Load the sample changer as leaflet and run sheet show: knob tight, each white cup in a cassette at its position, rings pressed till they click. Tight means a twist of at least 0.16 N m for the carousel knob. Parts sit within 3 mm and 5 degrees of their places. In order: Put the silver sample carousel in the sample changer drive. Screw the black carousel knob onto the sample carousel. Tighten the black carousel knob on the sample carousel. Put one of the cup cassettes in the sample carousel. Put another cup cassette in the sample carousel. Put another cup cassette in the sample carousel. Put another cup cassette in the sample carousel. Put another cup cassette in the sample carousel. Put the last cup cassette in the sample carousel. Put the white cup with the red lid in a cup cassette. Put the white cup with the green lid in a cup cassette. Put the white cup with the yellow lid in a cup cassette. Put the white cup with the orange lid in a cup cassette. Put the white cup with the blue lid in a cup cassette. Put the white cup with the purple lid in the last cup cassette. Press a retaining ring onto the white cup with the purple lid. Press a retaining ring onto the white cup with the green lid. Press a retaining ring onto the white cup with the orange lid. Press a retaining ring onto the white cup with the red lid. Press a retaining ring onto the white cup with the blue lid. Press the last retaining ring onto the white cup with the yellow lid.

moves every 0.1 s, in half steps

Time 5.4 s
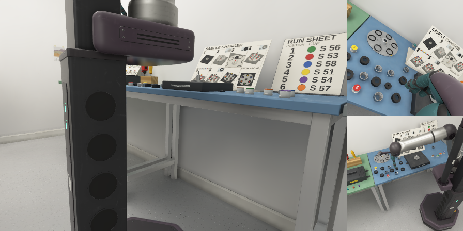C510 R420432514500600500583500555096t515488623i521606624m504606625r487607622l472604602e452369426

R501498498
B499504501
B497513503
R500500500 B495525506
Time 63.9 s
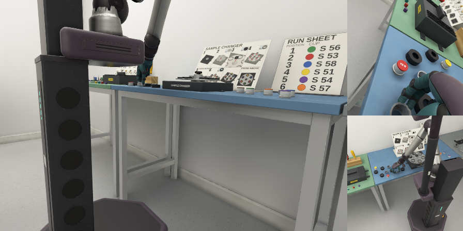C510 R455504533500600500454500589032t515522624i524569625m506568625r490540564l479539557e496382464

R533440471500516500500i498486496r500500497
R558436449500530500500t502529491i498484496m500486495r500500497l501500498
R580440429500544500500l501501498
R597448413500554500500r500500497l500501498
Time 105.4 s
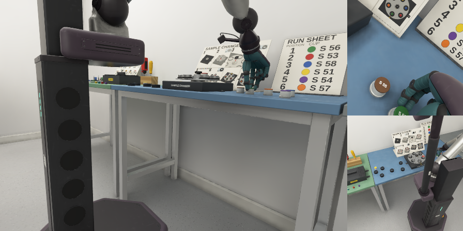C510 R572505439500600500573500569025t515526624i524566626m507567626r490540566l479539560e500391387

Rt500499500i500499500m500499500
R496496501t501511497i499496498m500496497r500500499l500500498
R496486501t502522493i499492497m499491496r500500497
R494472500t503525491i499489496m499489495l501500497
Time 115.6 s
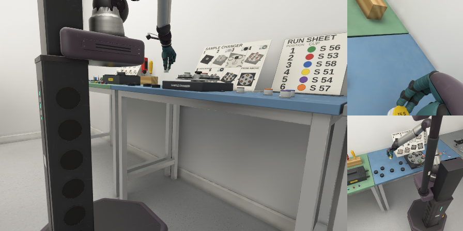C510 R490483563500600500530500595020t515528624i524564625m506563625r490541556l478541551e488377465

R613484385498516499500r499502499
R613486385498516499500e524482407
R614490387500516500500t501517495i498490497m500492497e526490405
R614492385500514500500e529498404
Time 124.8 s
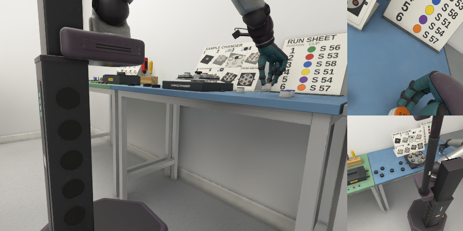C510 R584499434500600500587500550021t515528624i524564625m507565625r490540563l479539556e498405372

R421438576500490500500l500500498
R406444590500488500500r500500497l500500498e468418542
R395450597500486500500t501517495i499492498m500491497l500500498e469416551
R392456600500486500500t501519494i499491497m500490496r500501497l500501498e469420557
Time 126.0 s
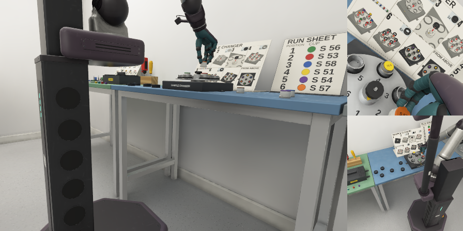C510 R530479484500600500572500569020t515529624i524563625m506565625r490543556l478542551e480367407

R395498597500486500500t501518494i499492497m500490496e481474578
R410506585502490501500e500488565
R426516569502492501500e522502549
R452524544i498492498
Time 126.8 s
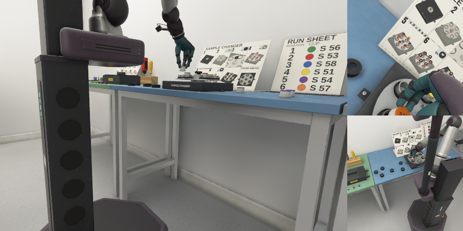C510 R510483503500600500566500575021t515528624i524563625m506565625r490543556l478542551e485367421

hold
hold
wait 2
R501498496
hold
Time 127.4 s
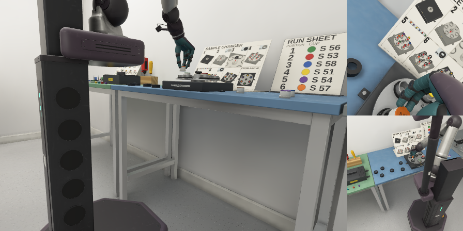C510 R510483503500600500566500575021t515528624i524563625m506565625r490543556l478542551e485367421

hold
R499500497
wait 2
R496510499
R496520499
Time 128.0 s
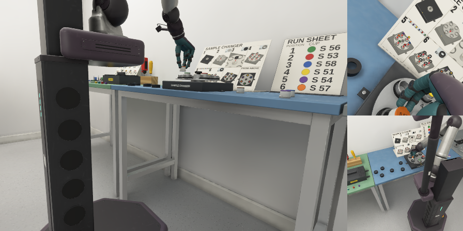C510 R510484503500600500566500575021t515528624i524563625m506565625r490543556l478542551e485367421

R496526499
R498524499
R498522499
R498520499
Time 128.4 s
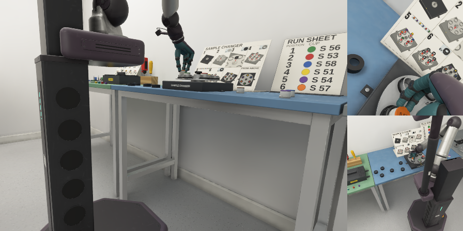C510 R509488503500600500566500575021t515528624i524563625m506565625r490543556l478542551e492371421

R498516499
R499512497
R499508497
hold
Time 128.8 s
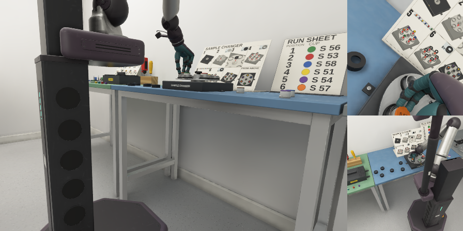C510 R509491503500600500566500575021t515528624i524563625m506565625r490543556l478542551e496374421

hold
Rt501515495i498494498m500492497
Rt501514496
Rt501512497i499495499m500494498
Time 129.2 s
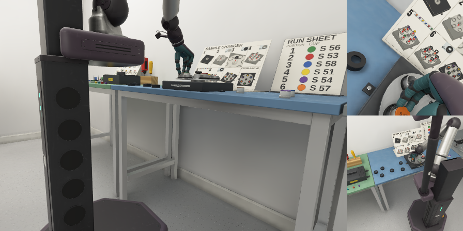C510 R509491503500600500566500575020t515529624i524563625m506565625r490543556l478542551e496374421

R499498497t500504499i500498499m500498499
R499494497t500499500i501501500m500501500
R498484499t500497500i500503500m500503500
R501470498t500495500i500505500m500505500
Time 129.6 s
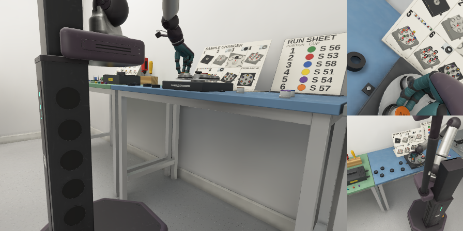C510 R509490503500600500566500575025t515526624i525566625m506568625r490543556l478542551e495373421

R510460489t500488500i500514500m500512500r500498504l501498502
R526456473500502500500t500490500i500512500m500510500l500499503e423456492
R552464449500506500500i499508500m500506500r500498507l501498506e427464485
R575474430500510500500r500500504l500499504e441474481
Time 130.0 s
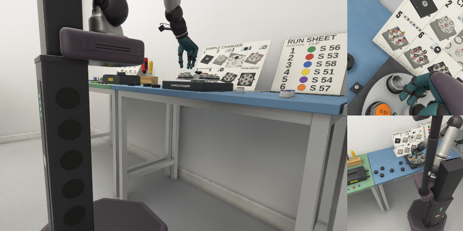C510 R515483497500600500568500573047t515516624i524578625m506578625r490541561l479540555e483366420

R594488410500516500500r500500503e464486476
R606496399500518500500r500500502l500500502e487498469
R611504395500520500500e510514455
R612510393500520500500r500500502e529528436
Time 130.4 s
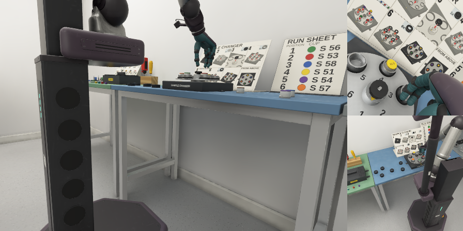C510 R534483481500600500576500566047t515515624i524578625m506578625r490541564l478539558e479365414

R612514393500520500500r500500502l500500501
R610516392500520500500
R610518392500520500500r500499501l501500501
R610520392498520499500
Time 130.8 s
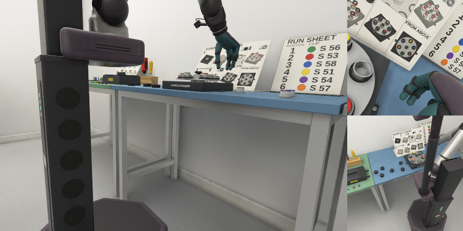C510 R554486462499600500583500556047t515515624i524578625m506578625r490540566l479539559e487374398

R609522394499520497500e535562431
R609524396499520497500e533562441
R609528396499522497500e534566446
R609528396500522500500e536572446
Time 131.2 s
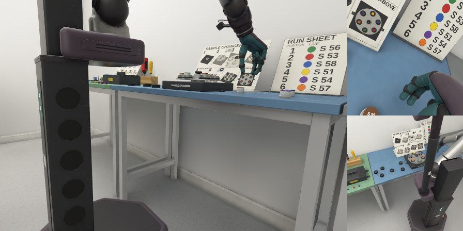C510 R574491444500600500590500545047t515515624i524578625m506578625r490540566l479539559e493386385

R609532396500520500500e536576453
R604532399500520500500e536576461
R594534410499516497500
R579532424499512497500
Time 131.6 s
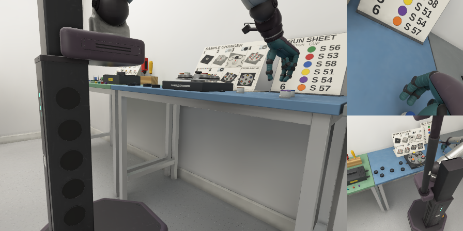C510 R593497427499600500594501534047t515515624i524578625m506578625r490540566l479539559e500400377

R557528447499508497500
R536522465
R518512485
hold
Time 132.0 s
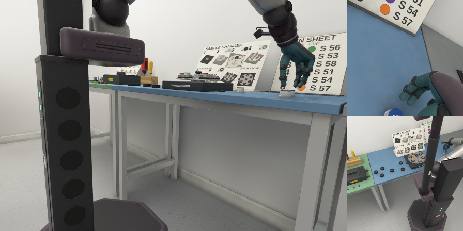C510 R600501421500600500595500532047t515515624i524578625m506578625r490540566l479539559e503409375

R498500499
hold
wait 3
R497496503
hold
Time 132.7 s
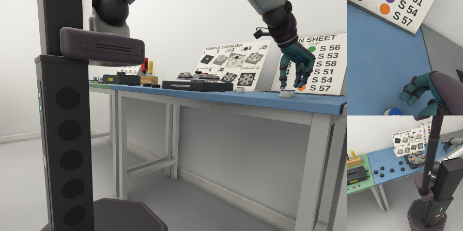C510 R599501421500600500595500532047t515515624i524578625m506578625r490540566l479539559e503409375

hold
hold
R496506501
R496514501
R495520503
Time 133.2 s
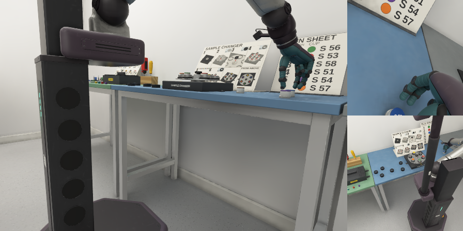C510 R599502421500600500595500532047t515515624i524578625m506578625r490540566l479539559e503409375

R497520501
R497514501
hold
hold
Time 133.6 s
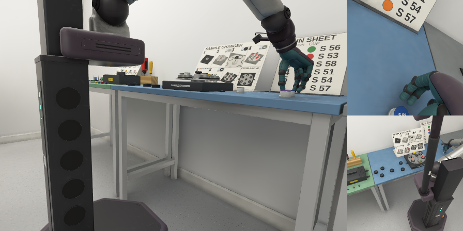C510 R599505421500600500595500532047t515515624i524578625m506578625r490540566l479539559e504410375

hold
R498500499t500506500i500495500m500495500
Rt500512500i500489500m500488500
Ri500489500
Rt500510500i500489500m500489500
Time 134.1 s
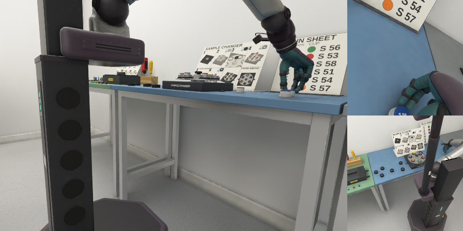C510 R599505421500600500595500532026t515526624i524568625m506567625r490540566l479539559e505410375

Rt500507500i500496500m500495500
R497496501t500497500i500496500m501500500
R497484501t501508498i499497499m500496498r500500499l500500499
R494468504t502519494i499492497m500490496r500500497l500500497
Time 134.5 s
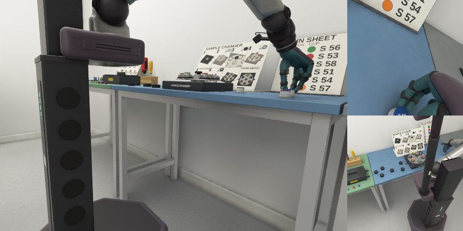C510 R599504421500600500595500532023t515527624i524564625m506565625r490540565l479539559e504410375

R483448522500498500500t503528490i498489496m499487494
R465436543500496500500i498488496r500500497e479444519
R445432575500494500500t503527490i498487496m499486494r500500497l500500498e476424534
R428436601500490500500l501501498e477414547
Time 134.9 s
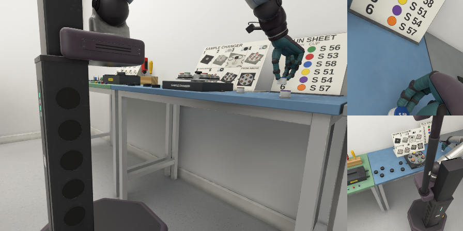C510 R593493430500600500594500534020t515529623i524564625m506564625r491540561l479540556e501401378

R415446620500488500500t503525491r500500497l501501498e477414558
R409454626500488500500t502524491i498488496m500487495r500500497l500501498e479418567
R406462629500488500500t502522493i498489497m500488496l500500498e478422575
R406466629500488500500t502521493r499501498l500500498e478428581
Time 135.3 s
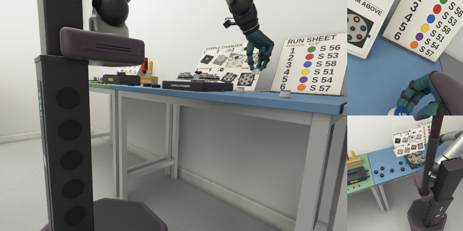C510 R577486452501600500591500541020t515529624i524564625m506564625r491540558l479541553e497386389

R406470629501488503500t502520494i499490497m500489496l500501498e479436584
R406474629501488503500t502519494r499501499e481444586
R405478631502488501500t502518495i499491497m500490496r500501499e483452585
R407484628500488500500t501517495i498492498r500501499e486462584
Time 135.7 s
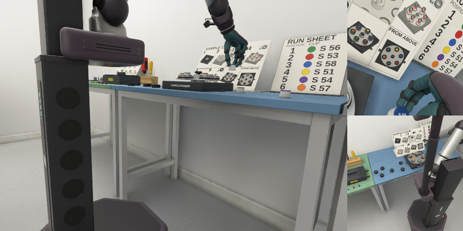C510 R561481475500600500588500548020t515528624i524564625m507564625r490541557l478542551e493375405

R417492614500488500500i498493498m499491496r500501499e491472575
R429500597t502517495r500501499e496484564
R451510566r500501499e504494545
R469516538500498500500e509500532
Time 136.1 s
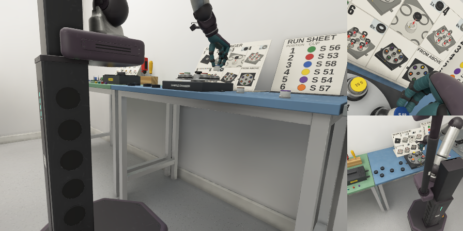C510 R549482491500600500586500551021t515528624i524564625m506564625r490542556l478542551e492371417

R486514517t501518494i499491497m500490496
R492506504502498501500
hold
R499498497t502519494r500501500
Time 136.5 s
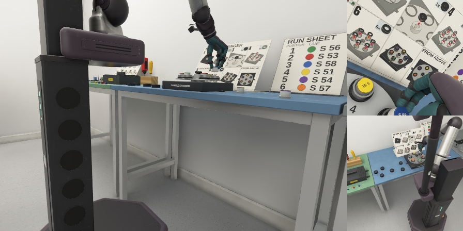C510 R548483492500600500585500552020t515528624i524563625m506564625r490542556l478542551e493371419

R498498499500500500500t502520494
Ri498491497
R500502500
R503512499
R505522497
